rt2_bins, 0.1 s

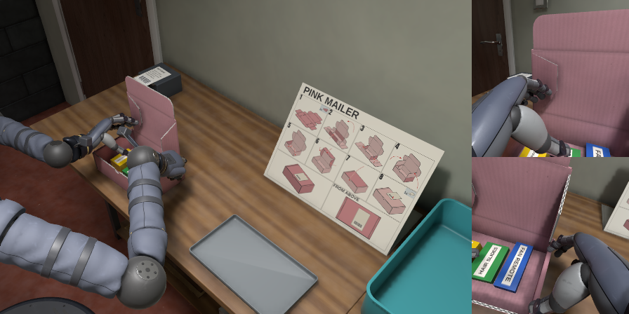R 533 -132 862, -2 40 -92, 100 -1 -3, 85, tips 17 -5 124, 26 95 125, 6 95 125, -10 41 63, -21 40 57. L 549 29 890, 72 -32 -61, -66 -60 -46, 87, tips 15 4 124, 21 -97 126, 4 -98 125, -12 -99 122, -27 -95 107. Base. Camera 41 -922 1750, 52 53 -67, 71 -71 0

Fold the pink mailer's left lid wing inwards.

0 128 128 128 128 128 128 38 128 128 128 128 129 127 128 129 128 128 127 129 128 128 128 128 128 128 128 127 129 24 128 128 128 128 127 128 128 128 128 128 128 128 128 128 128 128 128 128
